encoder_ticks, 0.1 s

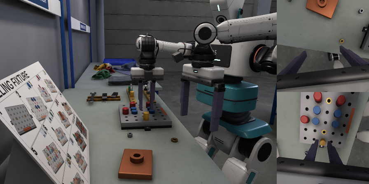R joints 99 11 -93 79 -81 90 -4, 486 -8 88, 0 0 -100, -95 31 0, 34. L joints 128 50 -124 103 -67 82 -136, 451 272 128, 0 0 -100, 0 -100 0, 128. Torso joints 333. Base. Camera 895 758 372, -42 -87 -25, -90 43 2
3171,2171,988,2947,1123,3073,2005,34,3509,2612,633,3217,1283,2980,503,128,333,0,0,2048

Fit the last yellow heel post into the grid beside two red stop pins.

3185,2232,996,3009,1133,3086,2007,38,3509,2612,633,3217,1283,2980,503,128,333,0,0,2048
